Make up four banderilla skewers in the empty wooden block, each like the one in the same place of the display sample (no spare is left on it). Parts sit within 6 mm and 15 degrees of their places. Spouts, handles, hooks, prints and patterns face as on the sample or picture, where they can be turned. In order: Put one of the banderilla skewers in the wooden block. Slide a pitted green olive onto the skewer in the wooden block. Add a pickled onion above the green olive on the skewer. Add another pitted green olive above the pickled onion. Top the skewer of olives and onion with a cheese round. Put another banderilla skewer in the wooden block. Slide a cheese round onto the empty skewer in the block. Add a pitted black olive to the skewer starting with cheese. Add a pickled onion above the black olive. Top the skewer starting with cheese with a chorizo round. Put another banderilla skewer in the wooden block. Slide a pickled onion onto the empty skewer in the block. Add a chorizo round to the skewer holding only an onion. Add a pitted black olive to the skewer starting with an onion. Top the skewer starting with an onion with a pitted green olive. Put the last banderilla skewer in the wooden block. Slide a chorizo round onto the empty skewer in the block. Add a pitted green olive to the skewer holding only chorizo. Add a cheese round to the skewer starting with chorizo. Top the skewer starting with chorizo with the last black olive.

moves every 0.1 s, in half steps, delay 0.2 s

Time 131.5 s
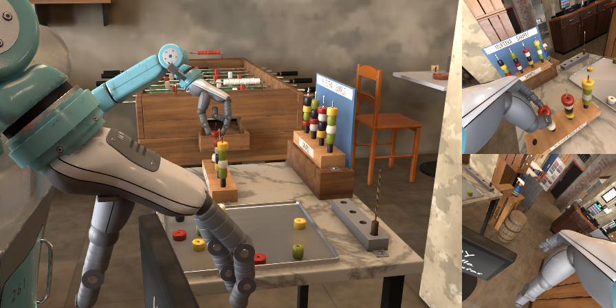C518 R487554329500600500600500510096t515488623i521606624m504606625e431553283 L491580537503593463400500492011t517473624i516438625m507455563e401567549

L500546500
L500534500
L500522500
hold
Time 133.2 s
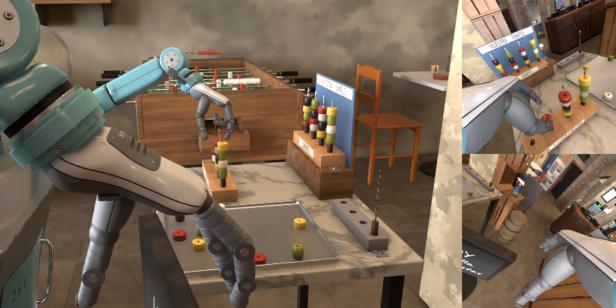C518 R487553329500600500600500510096t515488623i521606624m504606625e431553283 L490572533499593463400500502025t516481624i516426626m507456571e404567549

L478458411500522500500e516488499
L474490400500522500500e500492502
L473520398500524502500m500500501e489502502
L474538400498524502500e487506501
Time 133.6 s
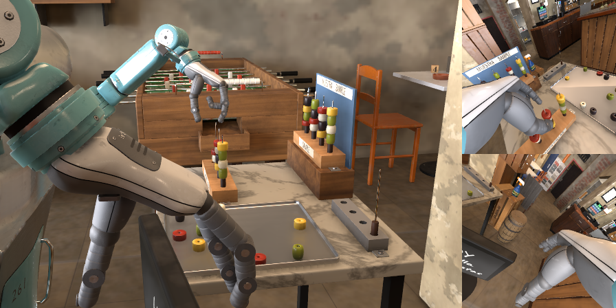C518 R487554329500600500600500510096t515488623i521606624m504606625e431553283 L485565515494593464402500518024t515481624i516426626m506457574e409565549

L476546403498522500500
L475550405498522500500
L477556405498522502500
L478562410498522502500
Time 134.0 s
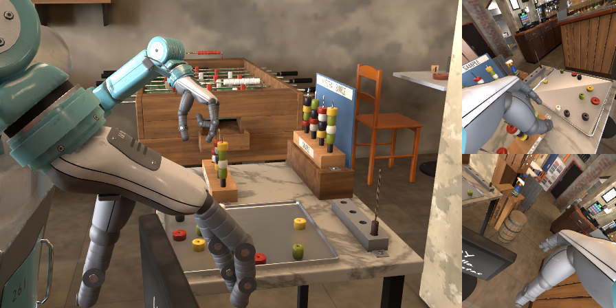C518 R487553329500600500600500510096t515488623i521606624m504606625e431553283 L480573497489593465405500532024t515481624i516426626m506457574e407566549

L480572422498522500500
L485582437498522500500
L490582461500518500500
L496570481500512500500
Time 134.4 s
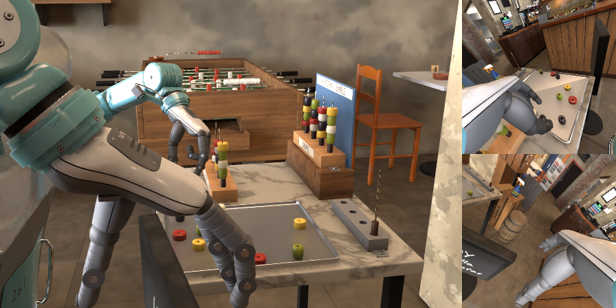C518 R487553329500600500600500510096t515488623i521606624m504606625e431553283 L475590480482593467412500548024t515481624i516426626m506457574e408568549

L497544493
L498520498
L500506500
hold
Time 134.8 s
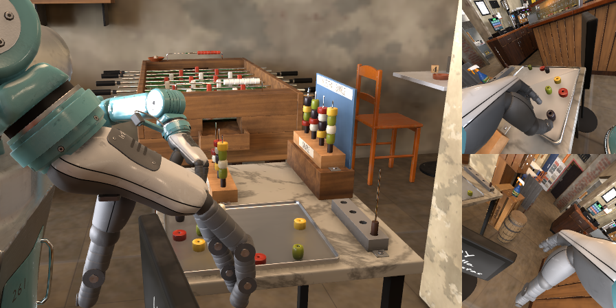C518 R487553329500600500600500510096t515488623i521606624m504606625e431553283 L474598478481593468414500551024t515481624i516426626m506457574e407570549

hold
L497508495t500497500i500503500
L494516489t500495500i500505500
L493524486i500505500
L494528489t500496500i500505500
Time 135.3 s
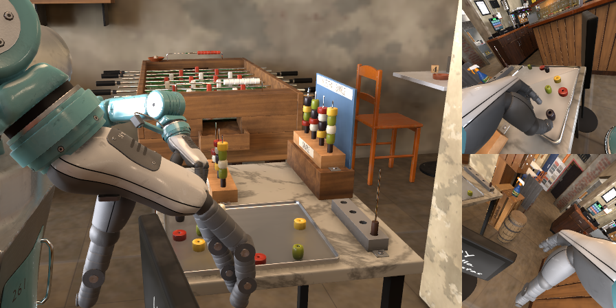C518 R487554329500600500600500510096t515488623i521606624m504606625e431553283 L474600477481593468414500551021t515478624i516428626m506457574e407570549

L495524495t499496500i499505500
L498518498i499505500
L500510500t500496500i500506500
Lt500496500i500506500
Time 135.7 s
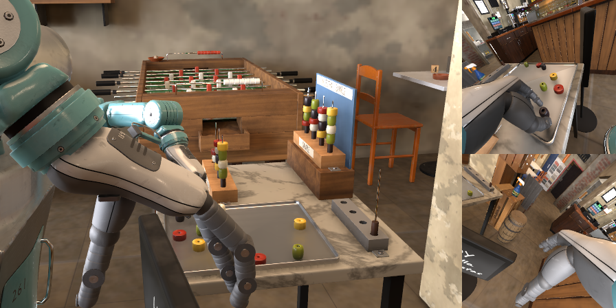C518 R487554329500600500600500510096t515488623i521606624m504606625e431553283 L473605475481593468414500551014t515474624i515433626m506457574e406571549

Lt500496500i500506500
Lt500496500i501507500
Lt501497499i501505498
Lt501492498i501509497m500500497
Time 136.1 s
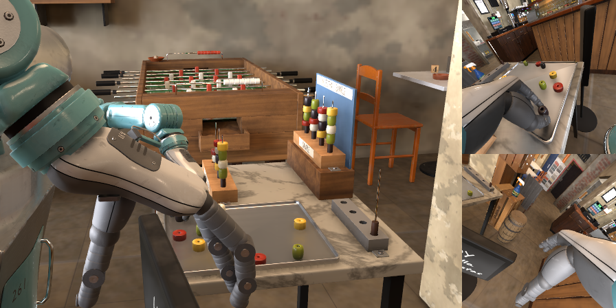C518 R487554329500600500600500510096t515488623i521606624m504606625e431553283 L473605475481593468414500551008t515471625i515439626m506457574e406571549

Lt502487496i502512495
Lt501486496m500500497
Lt501486496i502512496m500500497
Li502512496m500500497
